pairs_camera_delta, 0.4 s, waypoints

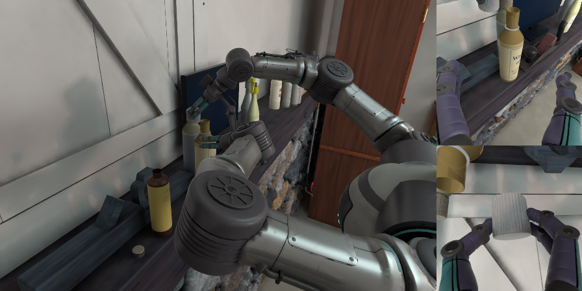R -61 -87 764, -64 59 49, -31 39 -87, 25, tips 0 -17 95, 8 19 96, -8 19 96. L 11 -11 671, -29 -4 96, 95 -9 29, 83, tips 0 50 96, 8 -49 97, -8 -49 97. Camera 509, 1 -91 -42

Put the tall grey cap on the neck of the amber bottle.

R: position x=+24 y=-15 z=+42 rotation rx=+0.2 ry=+8.3 rz=+4.1 grip=-15 thumb thumb_x=+0 thumb_y=+27 thumb_z=-16 index index_x=+0 index_y=-24 index_z=-10 middle middle_x=+0 middle_y=-23 middle_z=-10 | L: position x=-10 y=+8 z=+89 rotation rx=+2.1 ry=-3.1 rz=-2.7
